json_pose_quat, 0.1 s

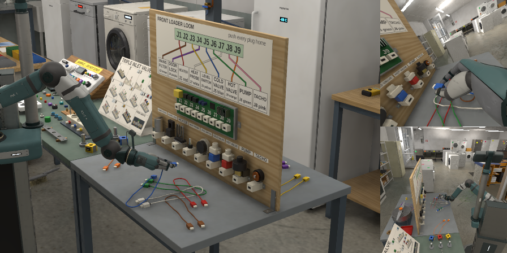R 338 678 122, -22 91 -36, 97 24 0, 4, tips 16 34 125, 15 61 125, 7 45 63. Base. Camera 2342 229 995, -91 24 -33, 26 97 -1
{"arm": {"position": [0.338, 0.678, 0.122], "rotation": [0.446, -0.508, -0.648, -0.350], "gripper": 0.004, "thumb": [0.016, 0.034, 0.125], "index": [0.015, 0.061, 0.125], "middle": [0.007, 0.045, 0.063]}, "base": [0.000, 0.000, 0.000]}

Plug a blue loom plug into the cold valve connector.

{"arm": {"position": [0.316, 0.730, 0.094], "rotation": [0.455, -0.491, -0.661, -0.338], "gripper": 0.000, "thumb": [0.017, 0.051, 0.119], "index": [0.018, 0.044, 0.119]}}
